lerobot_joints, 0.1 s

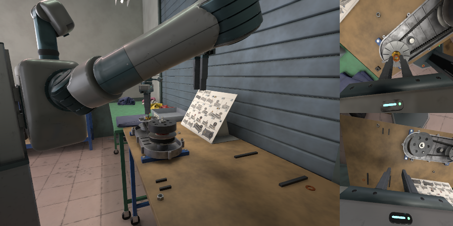R joints 133 60 -105 110 -62 104 75, 489 -353 1143, 0 0 -100, 40 92 0, 40. L joints 96 25 -83 110 98 -97 33, 539 69 972, 0 0 -100, -80 -60 0, 24. Torso joints 627. Base. Camera -73 -775 1188, 67 71 -21, 73 -69 -1
{"right_j1.pos": 133.5, "right_j2.pos": 59.6, "right_j3.pos": -104.5, "right_j4.pos": 110.2, "right_j5.pos": -61.7, "right_j6.pos": 103.9, "right_j7.pos": 74.8, "right_grip.pos": 31, "left_j1.pos": 96.2, "left_j2.pos": 25.3, "left_j3.pos": -83.3, "left_j4.pos": 109.8, "left_j5.pos": 98.0, "left_j6.pos": -97.1, "left_j7.pos": 32.5, "left_grip.pos": 19, "t1.pos": 627.2, "forward.pos": 0.0, "left.pos": 0.0, "turn_left.pos": 0.0}

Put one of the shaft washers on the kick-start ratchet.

{"right_j1.pos": 133.5, "right_j2.pos": 59.6, "right_j3.pos": -104.5, "right_j4.pos": 110.2, "right_j5.pos": -61.7, "right_j6.pos": 103.9, "right_j7.pos": 74.8, "right_grip.pos": 31, "left_j1.pos": 95.6, "left_j2.pos": 25.3, "left_j3.pos": -83.6, "left_j4.pos": 109.9, "left_j5.pos": 97.3, "left_j6.pos": -96.7, "left_j7.pos": 32.5, "left_grip.pos": 0, "t1.pos": 627.2, "forward.pos": 0.0, "left.pos": 0.0, "turn_left.pos": 0.0}
